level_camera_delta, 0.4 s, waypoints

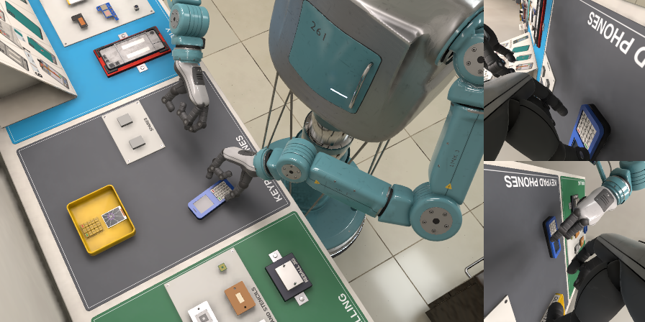R -90 1047 633, -52 74 -42, 63 0 -78, 29, tips 16 16 107, 16 77 108, 6 44 74. L 10 1109 506, -48 79 -37, 63 1 -78, 34, tips 16 -13 124, 15 -81 126, 6 -43 74. Base. Camera 1145, 5 89 46, 100 -5 0

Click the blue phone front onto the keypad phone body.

R500500500t500501500i500500500m500500500 L472499504518500476499t500500500i500500500m500500499 B500500500
